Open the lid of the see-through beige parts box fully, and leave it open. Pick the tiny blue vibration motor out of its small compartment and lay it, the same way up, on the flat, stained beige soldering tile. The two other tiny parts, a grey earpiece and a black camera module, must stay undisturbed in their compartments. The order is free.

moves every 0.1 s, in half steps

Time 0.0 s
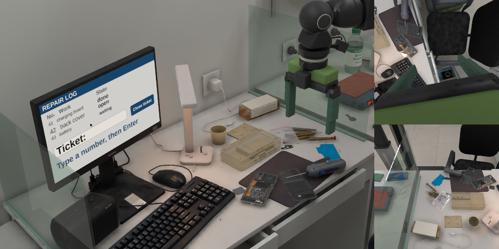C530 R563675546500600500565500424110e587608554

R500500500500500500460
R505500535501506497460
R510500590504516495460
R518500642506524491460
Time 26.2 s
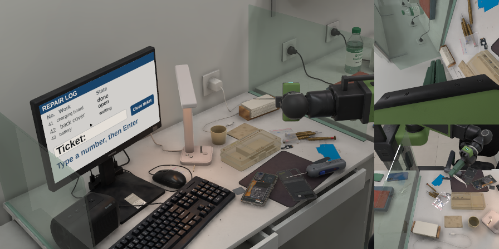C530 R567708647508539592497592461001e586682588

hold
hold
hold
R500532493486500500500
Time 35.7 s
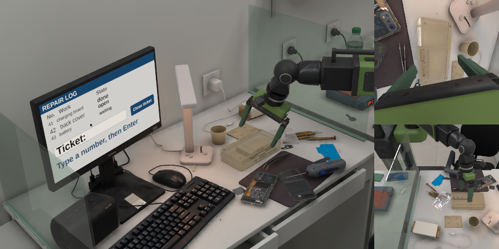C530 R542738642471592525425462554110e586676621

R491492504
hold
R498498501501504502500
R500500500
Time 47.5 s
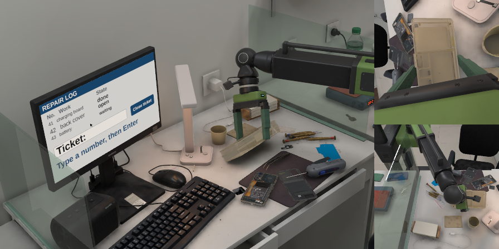C530 R539744643506585448434542562107e560687667

R496490508499490469500
R496492508500490476500
R494494509502492482510
R492496510
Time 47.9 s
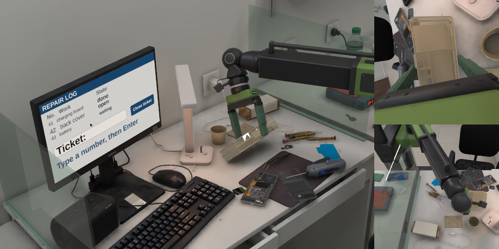C530 R538743645519584449437551559110e549687669

R492498510
R492500510
R492500510500500500500
R492500510498502504497
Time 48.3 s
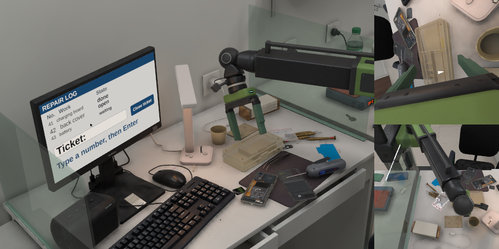C530 R537743646521583449438551559110e546687670

R491500508496506508500
R493498507494510516500
R493498507493512522500
R493496507493514526500
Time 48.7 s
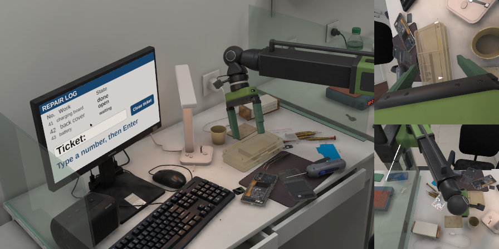C530 R536743648511583446436548560107e550687673

R492496506493514529500
R492496506495514532500
R493496504498514533500
R495496503500512536500
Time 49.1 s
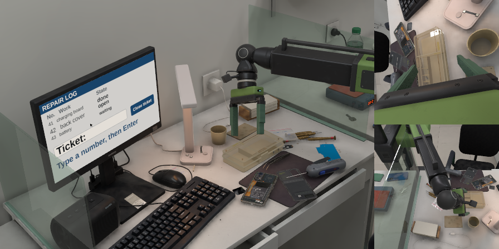C530 R535742648493582444434538564107e560687674

R495494503503512537500
R497494502508510540500
R497494502515508543500
R498494501520506544500
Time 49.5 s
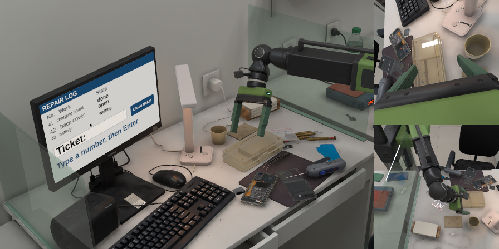C530 R534742649472581448431520569107e573687672

R498490501523506545500
R498486501523506542500
R497484502521504539500
R496480505522504536500
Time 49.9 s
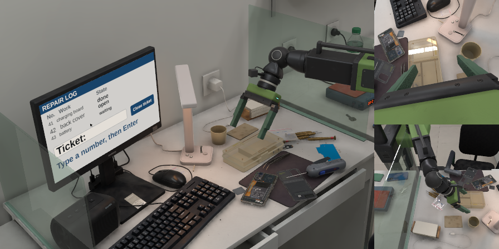C530 R534740649453578459431496572107e586687665

R496478505521504534500
R496474508520504533500
R496472508518502531500
R494470509520502530500
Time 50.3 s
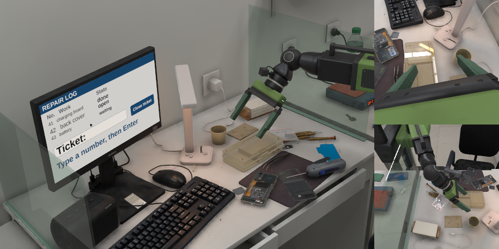C530 R533736650439573468434476571107e595687660

R495468511520504530500
R495466511523504530500
R495464511525506529500
R495464511523506528500
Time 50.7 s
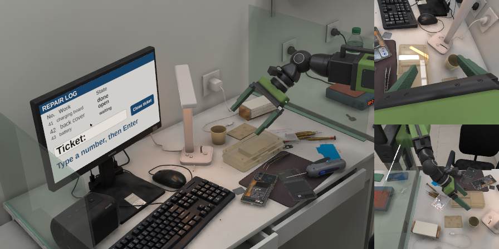C530 R532731652428565478441457569107e602687655

R495466511524508525500
R495470513522508522500
R492476510520506515500
R479492505517504508500
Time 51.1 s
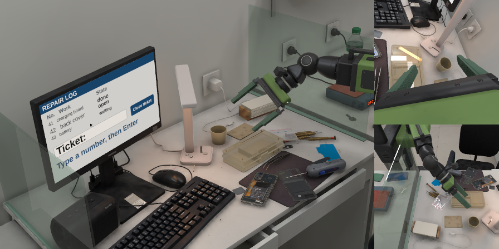C530 R532727654420559488449444565107e607687650

R464508497515500497500
R456520491515498490500
R453528488514498486500
R454538492513506479500
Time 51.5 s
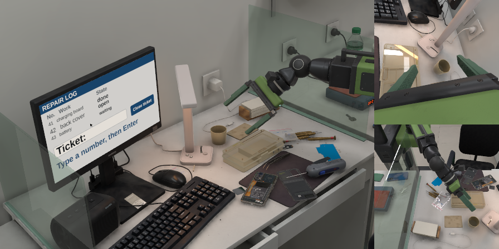C530 R525730653423563493446441560107e600687647

R456548496513514472500
R461554502511522466500
R470552506511524466500
R480538506509518474500
